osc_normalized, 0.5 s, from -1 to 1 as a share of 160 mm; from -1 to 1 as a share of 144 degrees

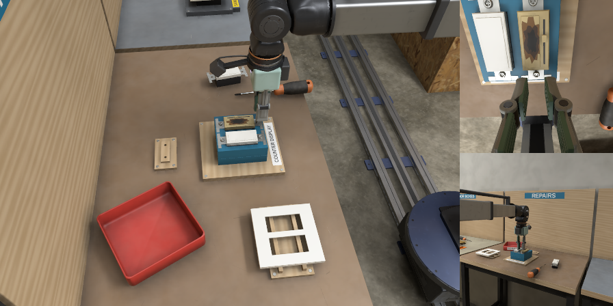R 813 -32 99, 0 0 -100, 0 -100 0, 20. Base. Camera 944 572 700, -7 -63 -77, -99 11 0

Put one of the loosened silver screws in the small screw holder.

[0.003, 0.001, -0.092, 0.000, 0.000, 0.000, 0.59, 0.000, 0.000, 0.000]
